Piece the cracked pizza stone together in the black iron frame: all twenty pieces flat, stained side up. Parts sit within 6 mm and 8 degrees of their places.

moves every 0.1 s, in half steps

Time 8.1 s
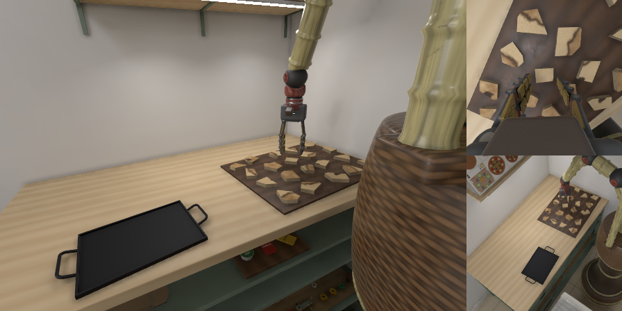C521 R557579464500600500592500462060e572421407

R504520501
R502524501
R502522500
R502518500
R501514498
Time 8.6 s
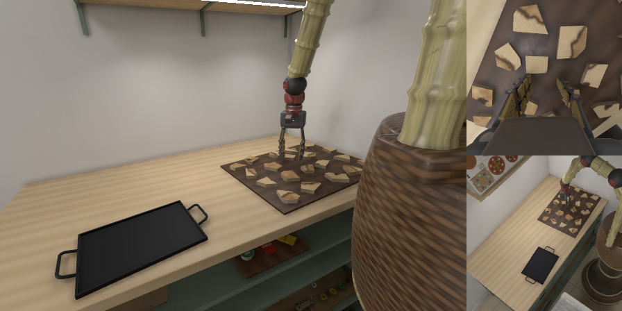C521 R557585464500600500592500461060e571426410

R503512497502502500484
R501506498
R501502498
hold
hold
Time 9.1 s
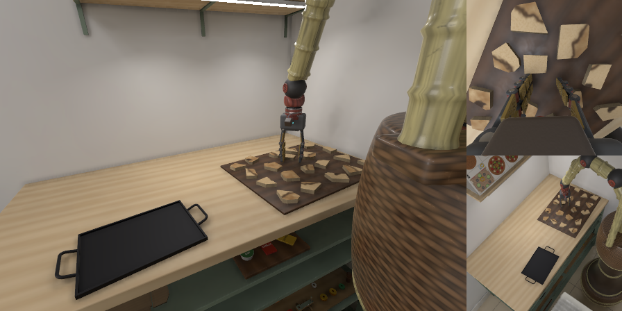C521 R557587465501600501592500461053e571428410

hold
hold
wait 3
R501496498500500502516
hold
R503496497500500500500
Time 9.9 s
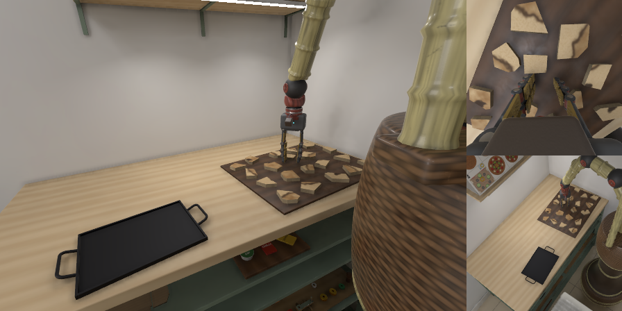C521 R557587464500600501592501461045e571428410

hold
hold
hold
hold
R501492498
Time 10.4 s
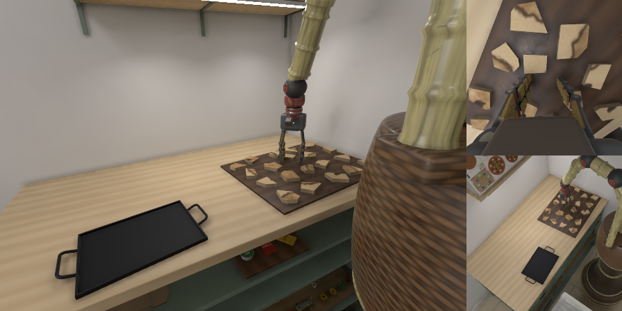C521 R557587464500600501592500461060e571428410

R501486498500490500500
R502478500500476500500
R501474504500456500491
R503476512500434500500
R503482520500418500500
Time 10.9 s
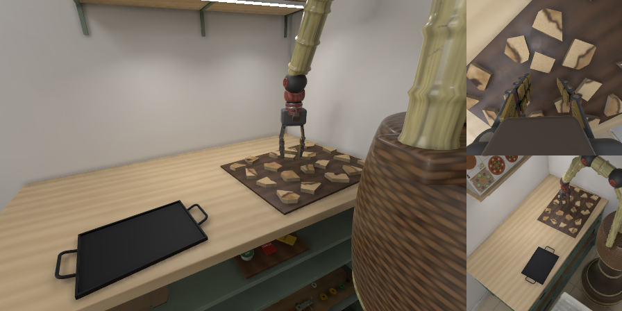C521 R557582466500600501600500501060e572425409

R502490526500414500500
R502494526500416500500
R503496524500416500500
R503496520500416500500
R502496516500416500500
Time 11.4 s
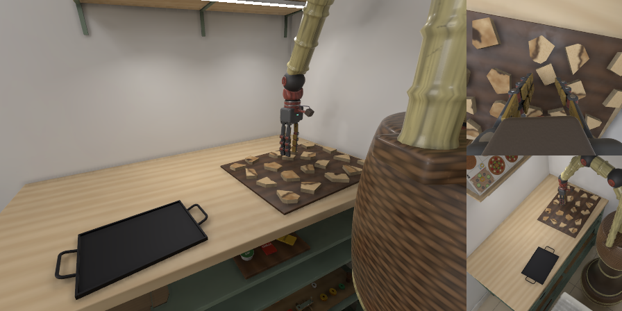C521 R558582473500600500575500567051e573427411

R501494514502426500500
R500496510502444500500
R501498506500466500500
R501496504500486500500
R502496501
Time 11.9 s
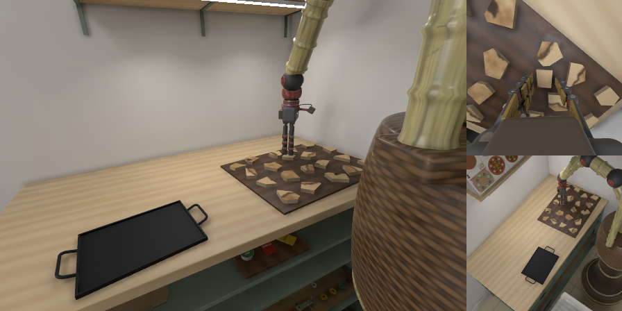C521 R557581476500600500538499592051e573429412

hold
hold
hold
R501506498
R502516500
R504522499
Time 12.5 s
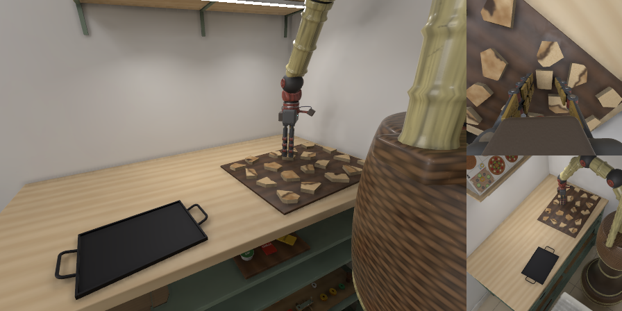C521 R557584476500600500539499592051e572430413

R502520500500500502484
R501512498
R501502498
hold
hold
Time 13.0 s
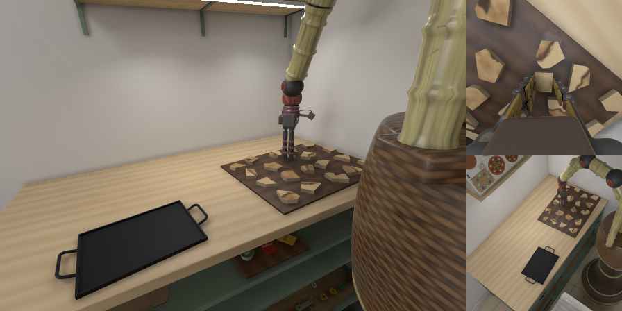C521 R557587476500600500539500592039e572433414

hold
R501484498
R499472496500500500495
R482460484500496500500
R461458464500494500500
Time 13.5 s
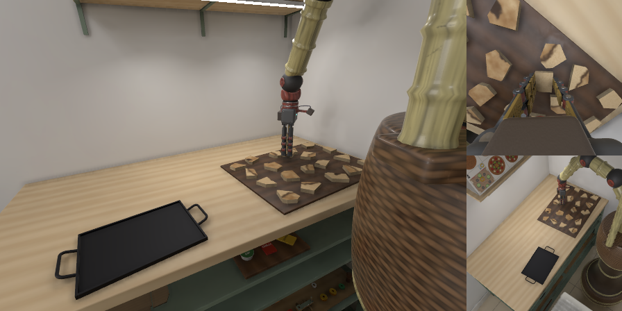C521 R555581474500600501537500593039e572429412

R434466446500488498500
R414480430500484498500
R404490424500482500500
R402494422499482502500
R404496422499482502500
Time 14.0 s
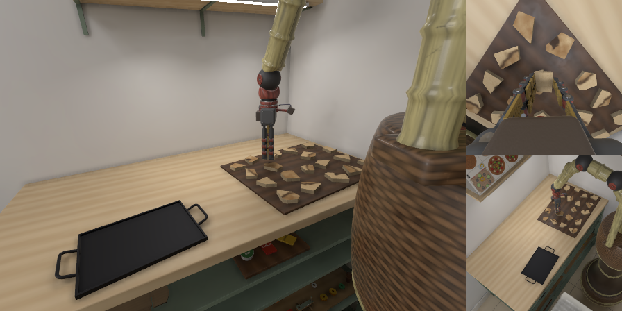C521 R532578457501600501524499597039e557422402

R404498424499480502500
R404496424498480500500
R404496422498482500500
R404496422499482502500
R404496422499480502500
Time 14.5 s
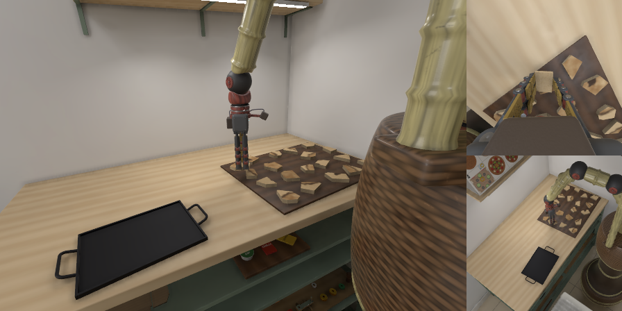C521 R503578434501600501505499600039e540420390

R404496422500480502500
R402498422500482502500
R402496424499482502500
R402496424498480500500
R404496424498480500500
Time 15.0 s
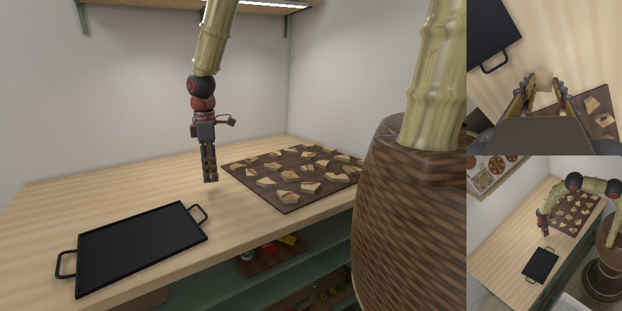C521 R475578414501600501486499599039e524422376

R404496422499482502500
R402494422499482502500
R402496422499480502500
R402496424500480502500
R402496424500482502500
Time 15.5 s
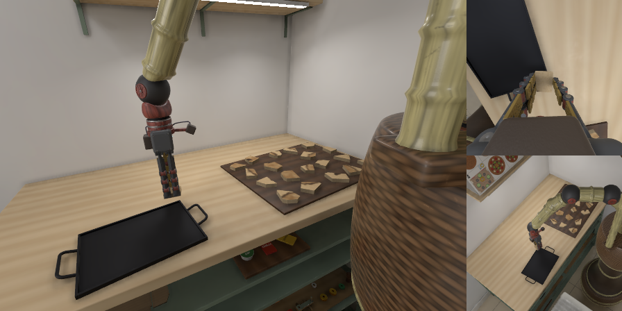C521 R451578395501600501470499596039e511428362

R404496424499482502500
R404496424499482502500
R409494425499480502500
R413494428500480502500
R421496436500482502500
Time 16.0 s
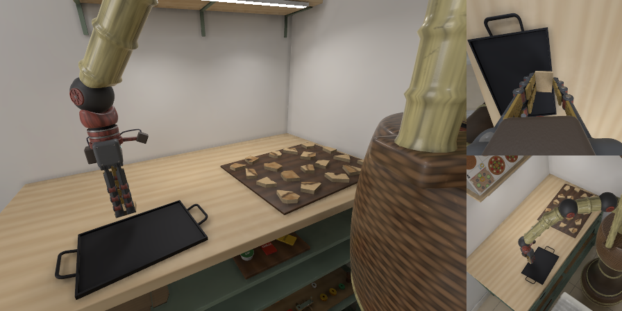C521 R422578373501600501452500588039e499438349

R430496445499482502500
R442498454499482502500
R452500462500482502500
R464504467500486502500
R474508475499492502500
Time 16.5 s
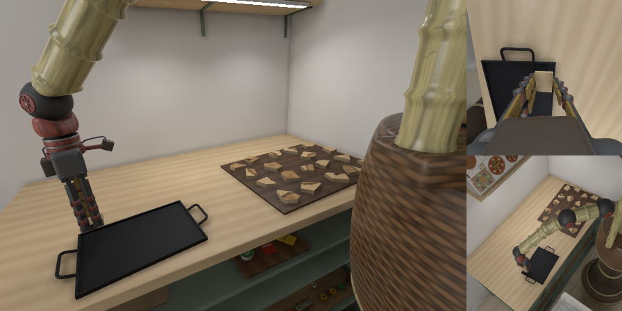C521 R408579362501600501440500580039e493448342

R489510486499496502500
R499508494
R501502498
hold
hold
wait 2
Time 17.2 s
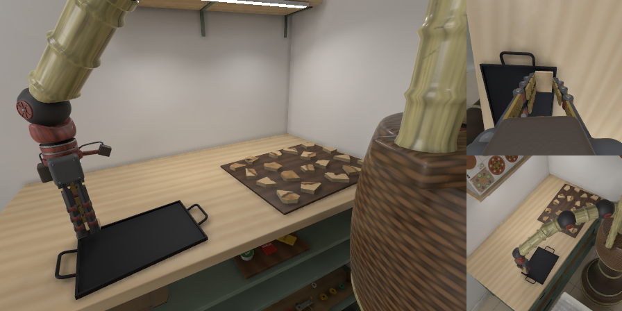C521 R407582361500600500439500579039e492451341

R504494499
hold
hold
hold
R500500502
R497506507
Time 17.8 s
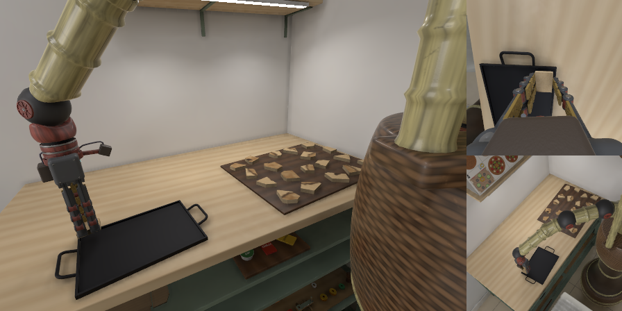C521 R407582362500600500439500579039e492451342

R499508506
R500508502
R500506500
R501504498
R505504497
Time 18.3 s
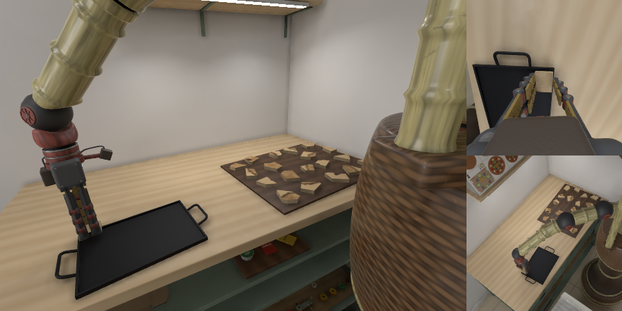C521 R406585363500600500439500579039e491455342

R507504496
R506506499
R502506500
R502506500
R501502498
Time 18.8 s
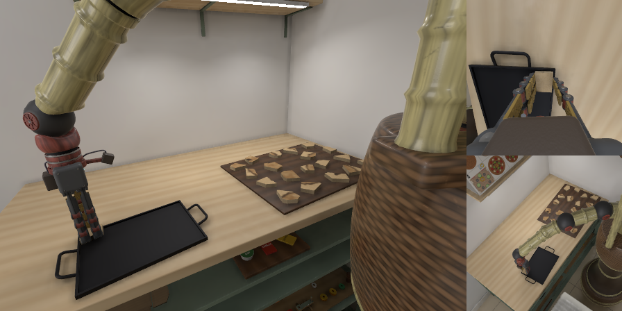C521 R406587363500600500439500579039e491457342

hold
hold
hold
R502496500502500500510
R502496500502500500507
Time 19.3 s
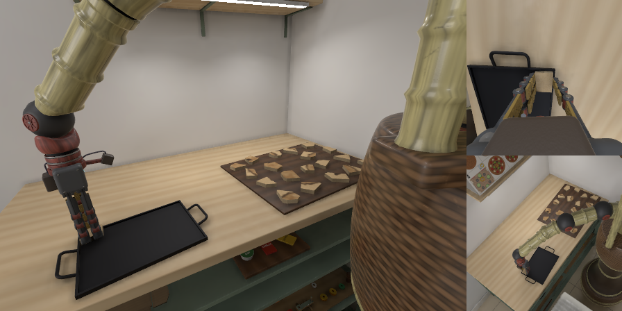C521 R406588363500600501439499579039e491457342

R503496497500500500500
hold
hold
hold
R501490498
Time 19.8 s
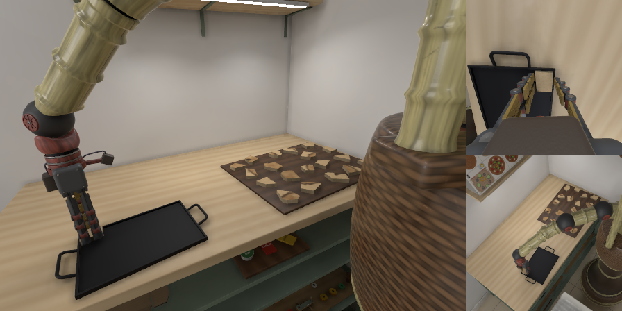C521 R406588363500600501439500579046e491457342

R501478498
R514464505500498500500
R535454519500494500500
R560456539500488500503
R583468557500480500500
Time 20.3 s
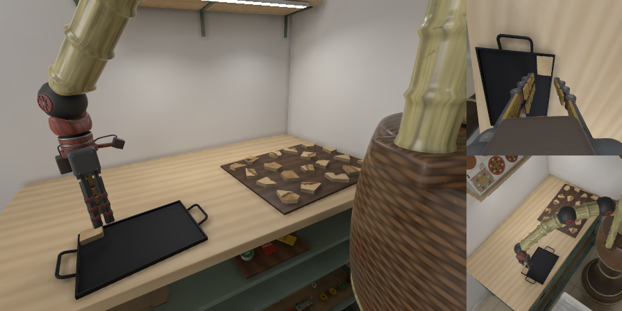C521 R415579369500600501434499575046e494445345

R597482566500476500500
R600490569500474498500
R600494569500474498500
R600496567501474498500
R602496567501474498500
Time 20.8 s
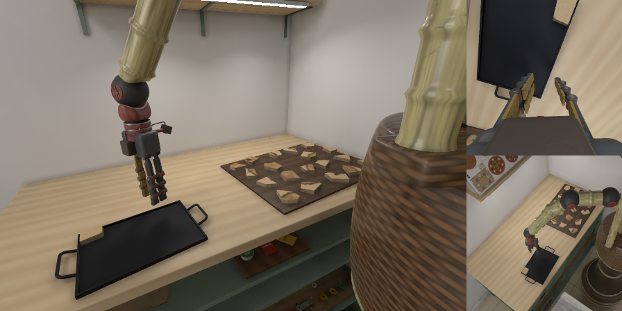C521 R442578388500600501417499556049e506431357

R602496567500474498500
R602496569500474500500
R600496569502472500500
R600496569501472498500
R600496569501474498500
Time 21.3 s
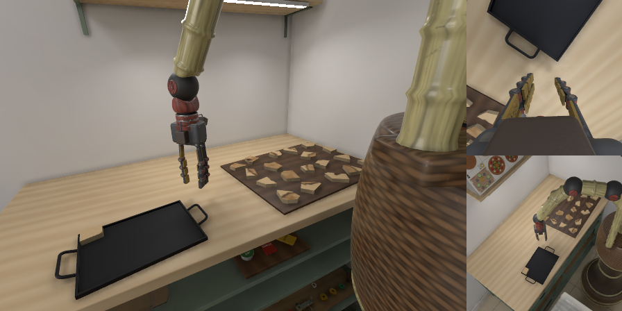C521 R469578408500600500406499533049e519423370

R600496569501474498500
R602498567501474498500
R599496565500474500500
R595496564500474500500
R588496560501474498500
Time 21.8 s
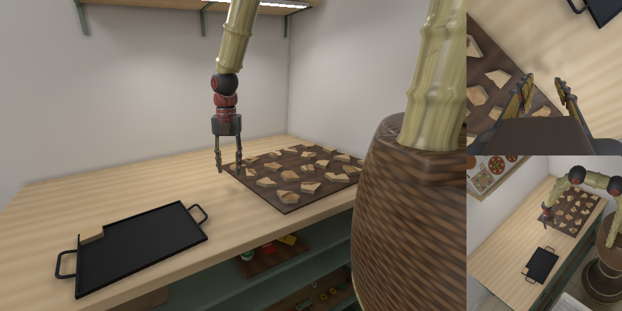C521 R496578426499600500400499509049e534420383

R576496552501474498500
R566498544502474500500
R556500538502474500500
R546504530501478498500
R536508522501484498500
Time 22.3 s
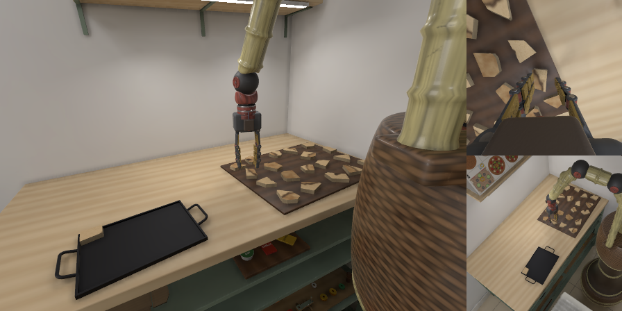C521 R511579437500600500401500486049e543420391

R524512513500490500500
R511510504500496500500
R504506499
hold
hold
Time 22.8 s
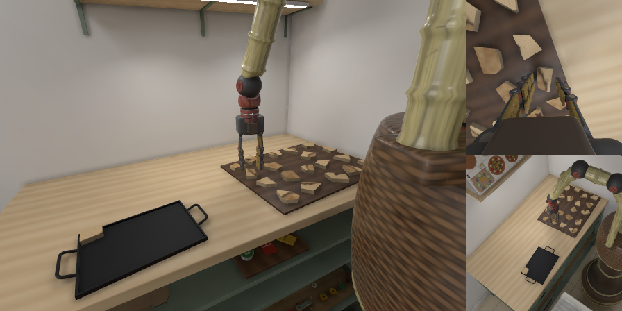C521 R513581438500600500401500483049e544422393

hold
hold
R502506500
R500516500
R501520498
R501518498500500500482
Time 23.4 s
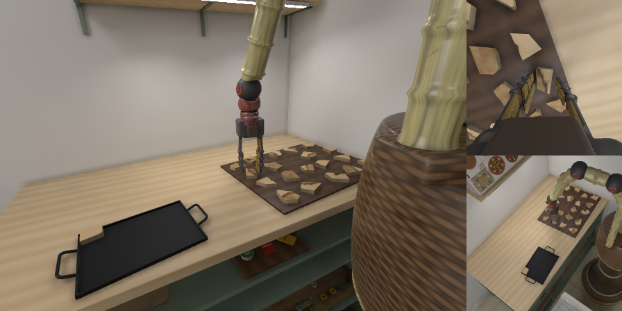C521 R513585439500600500401500483049e543425394

R501512498
hold
hold
hold
hold
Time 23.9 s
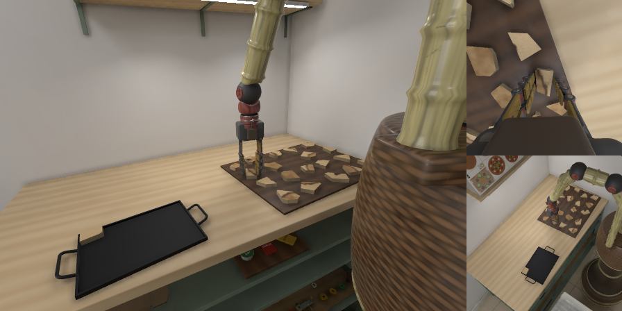C521 R513587438500600500401500483044e543426394

R501498498
hold
hold
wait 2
R501486498
R499474496
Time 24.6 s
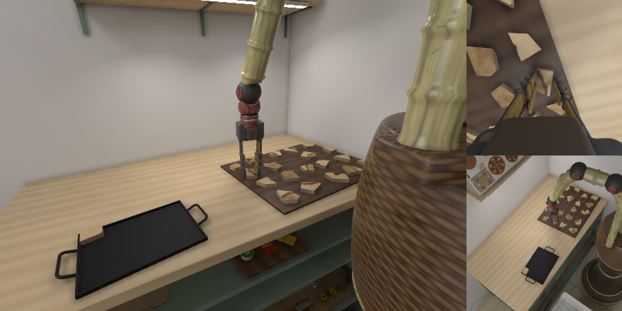C521 R513586438500600500401500483037e543426394

R482460486502506500500
R462456468500510500500
R435464449500516500500
R415480436500524500500
R403492428500526500500
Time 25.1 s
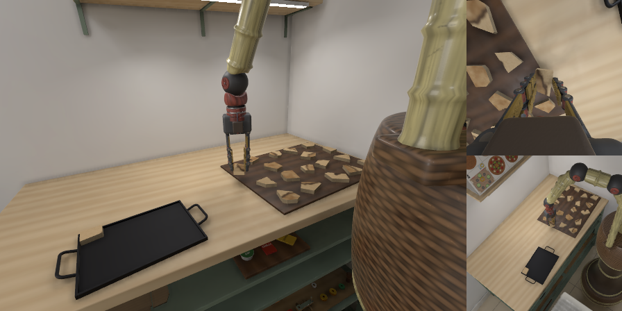C521 R499578429501600501400501496037e536420385

R403494428499526502500
R404494430499528502500
R405494428499528502500
R405496428500528502500
R405496428500528502500
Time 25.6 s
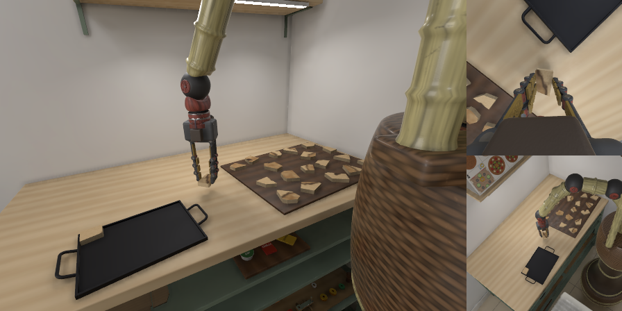C521 R472578409501600501402501522037e521423372

R401496429499526502500
R403496428499526502500
R405496428500528502500
R405496428500528502500
R410496431499526502500
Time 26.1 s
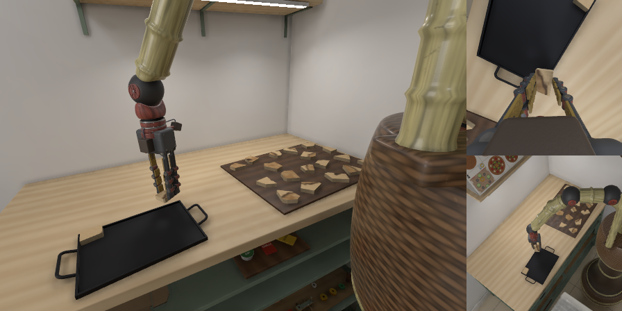C521 R445578390501600501411500546037e508430359

R413496436499526502500
R423496442499528502500
R430498446500528502500
R442500456500526502500
R453504464500524502500
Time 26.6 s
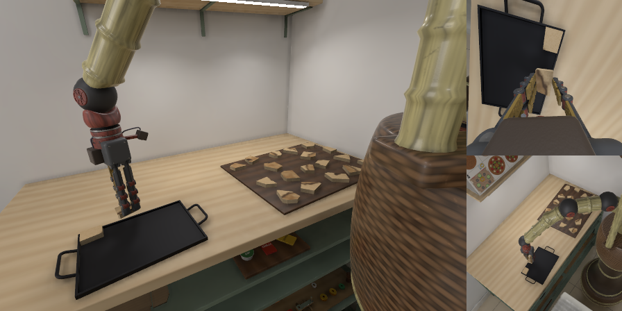C521 R424578375501600501426500567037e499439349

R465510471499520502500
R477514481500514502500
R491514490
R499508494
R503502497
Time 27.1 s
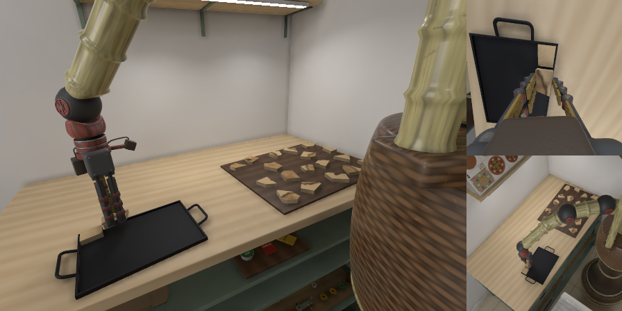C521 R418583371500600501434499575037e496445347

Re487516505
hold
hold
R502500500
R502504500
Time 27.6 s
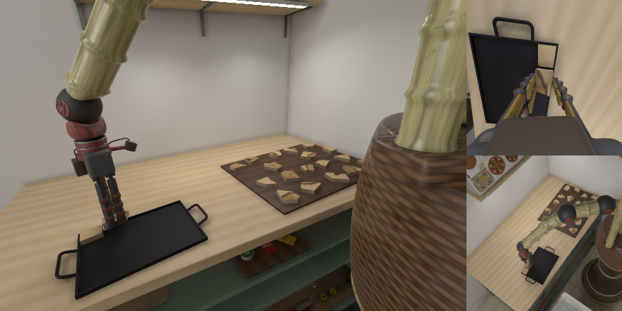C521 R418583371500600501434499575037e496445347

R504506499
R503506497
R501506494
R498504492
R499504494
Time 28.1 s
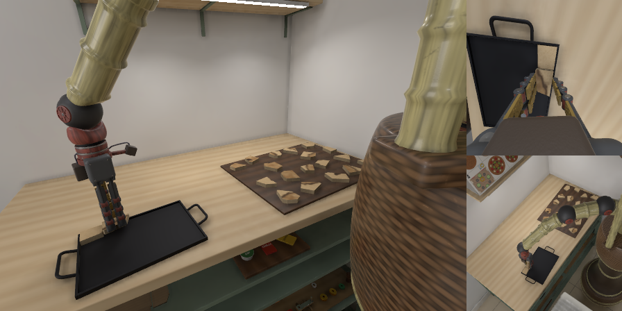C521 R418586370500600501434499575037e495447347

R501506498
R502504500
R502500500
R502498500
hold
hold
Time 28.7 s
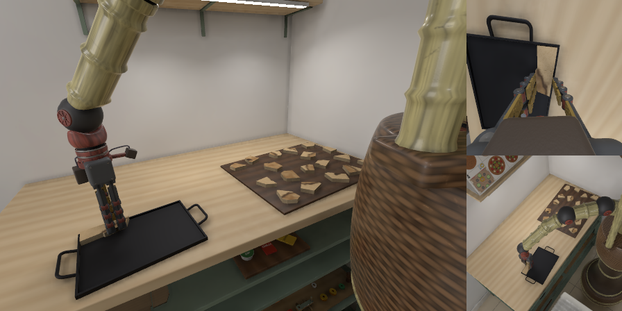C521 R417588370500600501434499575037e495449347

R501498498500500500510
R501498498500500500507
hold
hold
hold
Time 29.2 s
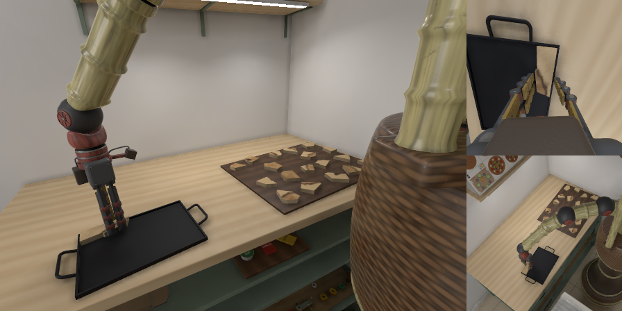C521 R417588370500600501434500575048e494449347

hold
R504488499
R504476499
R515464505
R541454517500498500500
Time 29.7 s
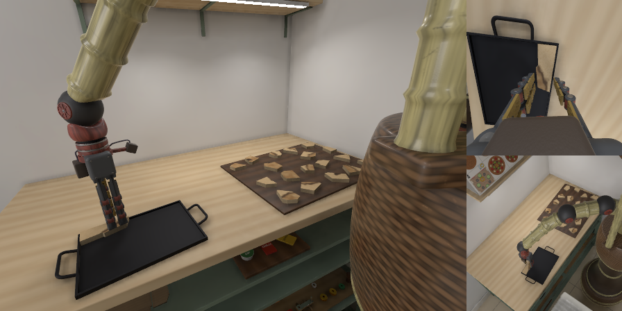C521 R419583371500600501433499575045e496445347

R571458533500494500514
R597468545500490500500
R613482554500488498500
R616490557500486498500
R616496557500486498500
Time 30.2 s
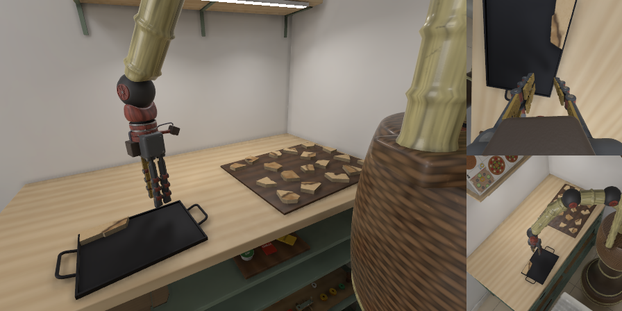C521 R444578384499600500427499568046e508428356

R618498557500486498500
R617498555501486498500
R617496555502486500500
R618496557502486500500
R618496557501486498500
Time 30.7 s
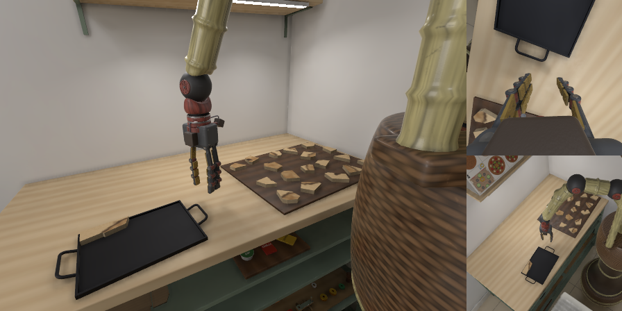C521 R475578399499600501418498558059e522419368

R618498557500486498500
R616498557500488498500
R618498557501488498500
R618496557501486498500
R618496557501486498500
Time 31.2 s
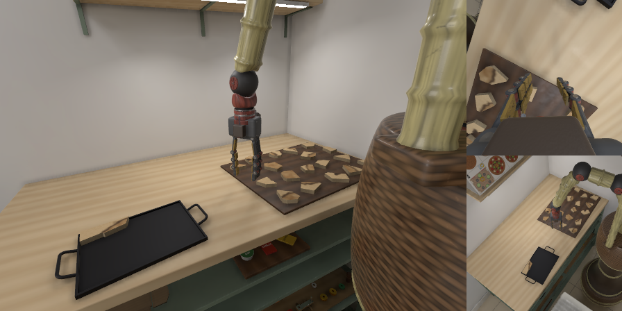C521 R510578417499600500411499545059e539414380

R616496557501486498500
R616496557501486498500
R616496557501486498500
R616498555501488498500
R611498552501488498500
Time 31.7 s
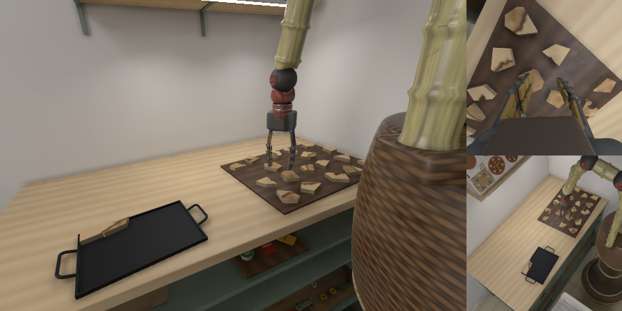C521 R542578432499600500406499534059e558413392

R602496548501486498500
R590496545501486498500
R579498539501486498500
R567502534500486498500
R553506527500488498500
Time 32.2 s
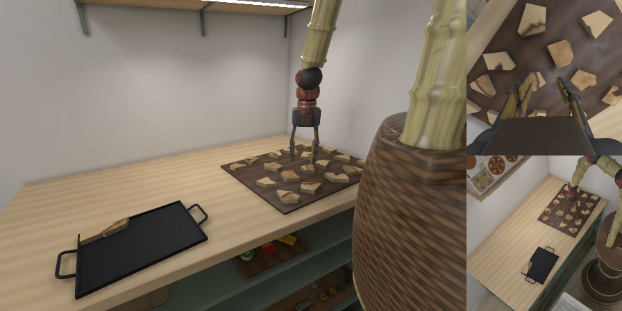C521 R562578442500600500403500522059e574414399

R542508521502492500500
R527510512502496500500
R513510503
R504508499
hold
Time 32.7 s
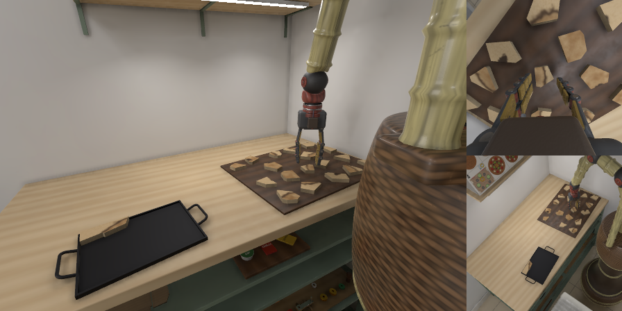C521 R568581446500600500402500518059e577417402

hold
hold
hold
R501506498
R499516496
R499522496
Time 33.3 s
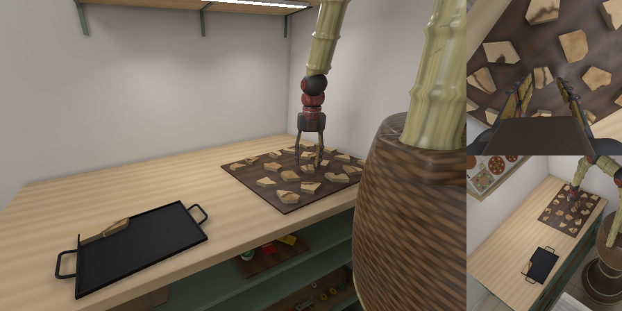C521 R568583445500600501402500519059e577418403

R501520498500500500482
R503512497
R501502498
hold
hold
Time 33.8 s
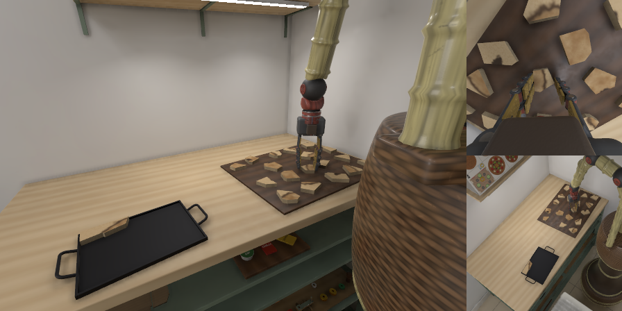C521 R568587445500600500402500518047e576421405

R502496500
hold
hold
hold
R501484498
R499472496
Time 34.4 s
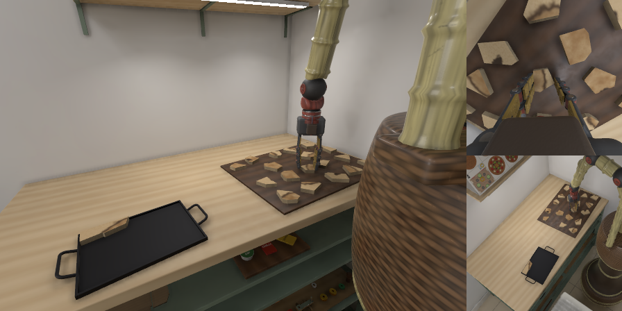C521 R568586445500600500402500519047e577420404

R478460487500504500500
R454458472500510500500
R423466458500518500500
R399482445498524500500
R388492442498526500500
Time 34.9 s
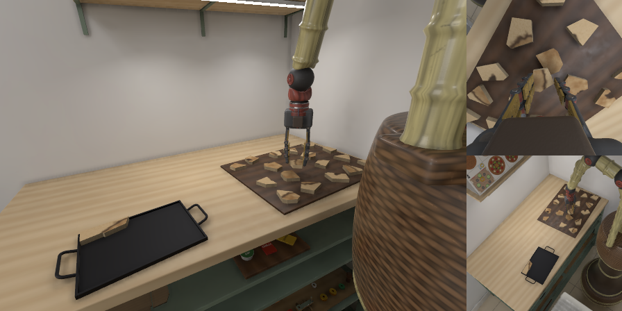C521 R552578437501600501405500531047e566413396

R386496442500526500500
R388496442500528502500
R390496441499528502500
R389496440499528502500
R386498442499528504500
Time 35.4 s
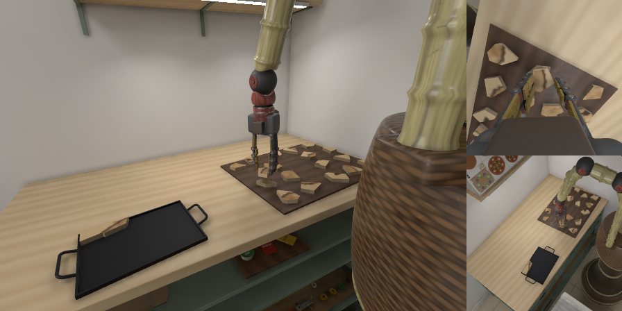C521 R520578422502600501416501554047e546413385

R385498440499528504500
R387498440499528502500
R386496442500528502500
R386496442499528502500
R386496442499528502500
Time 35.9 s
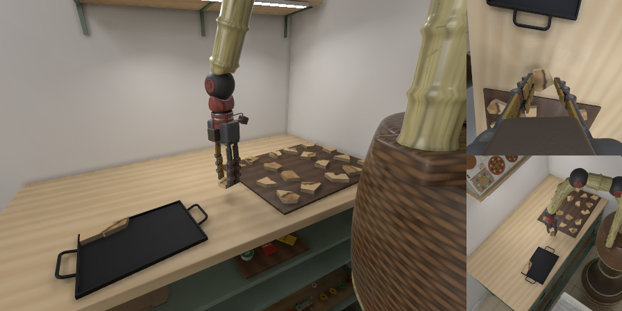C521 R489578406501600501433500575047e529417373

R387498440499528502500
R386496442500528502500
R388496442500528502500
R390496443499528502500
R399498445499528502500
